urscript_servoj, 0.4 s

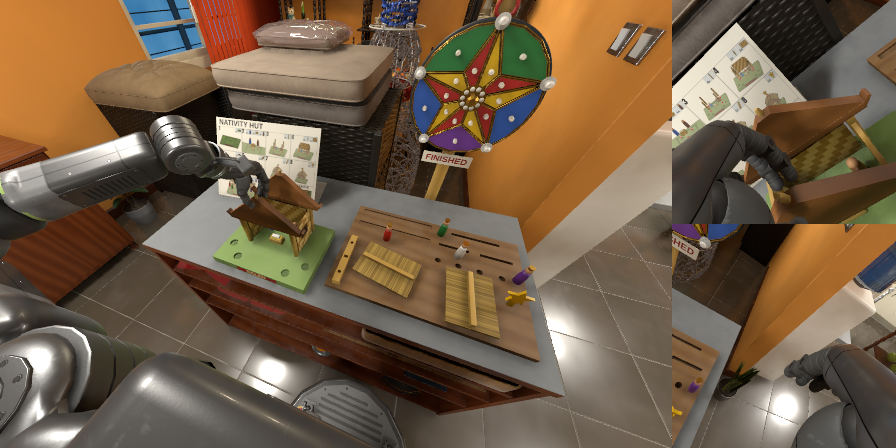R joints 7 117 24 107 -75 77 -143, 381 -396 462, 0 0 -100, 98 -17 0, 96, tips 15 -12 123, 21 106 124, 4 106 125, -13 107 122, -28 104 102. L joints 95 86 -88 122 69 -65 41, 417 373 234, 2 1 -100, -100 0 -2, 30, tips 15 -24 124, 24 -69 125, 6 -70 125, -10 -41 64, -22 -40 58. Torso joints 336. Base. Head 20 46. Camera 72 28 607, 64 24 -73, 34 -94 0
servoj([0.1251, 2.0472, 0.4127, 1.8740, -1.3168, 1.3493, -2.5034]) # right
rq_move(0) # right
set_thumb([0.015, -0.012, 0.123]) # right
set_index([0.021, 0.106, 0.124]) # right
set_middle([0.004, 0.106, 0.125]) # right
set_ring([-0.013, 0.107, 0.122]) # right
set_little([-0.028, 0.104, 0.102]) # right
servoj([1.6606, 1.5010, -1.5386, 2.1368, 1.2099, -1.1413, 0.7102]) # left
rq_move(175) # left
set_thumb([0.015, -0.024, 0.124]) # left
set_index([0.024, -0.069, 0.125]) # left
set_middle([0.006, -0.070, 0.125]) # left
set_ring([-0.010, -0.041, 0.064]) # left
set_little([-0.022, -0.040, 0.058]) # left
set_torso([0.336])
set_base([0.000, 0.000, 0.0000])
set_head([0.3494, 0.8042])

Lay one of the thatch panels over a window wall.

servoj([1.6571, 1.3469, -1.4972, 2.1846, 1.1743, -1.2315, 0.8599]) # left
set_index([0.024, -0.070, 0.125]) # left
set_ring([-0.010, -0.040, 0.066]) # left
set_base([0.000, 0.000, 0.0001])
set_head([0.3478, 0.8031])
